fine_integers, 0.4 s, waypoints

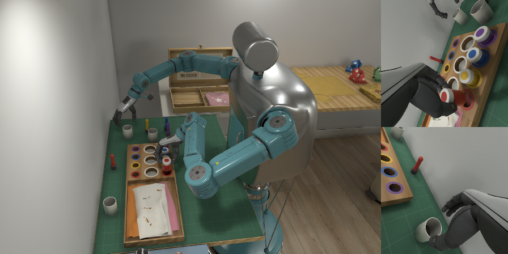R 619 -281 855, 0 0 -100, 88 47 0, 60, tips 15 9 124, 21 85 125, 4 85 125. L 444 27 857, 12 28 -95, -92 38 -1, 30, tips 16 -23 124, 22 -68 125, 4 -69 125. Base. Camera 517 932 1696, -15 -80 -59, -99 15 4
61923,-28076,85538,16176,26897,25,6039,1459,942,12431,2131,8491,12549,393,8471,12541,44385,2671,85662,-15980,23825,2430,3035,1565,-2286,12447,2160,-6781,12530,393,-6860,12542,0,0,0

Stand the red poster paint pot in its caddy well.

61923,-28064,85544,16174,26896,26,6068,1468,916,12429,2127,8512,12549,391,8491,12544,44327,2655,84362,-15972,23832,2457,1621,1652,-3384,12242,2106,-6279,12469,411,-6491,12441,14,-20,0
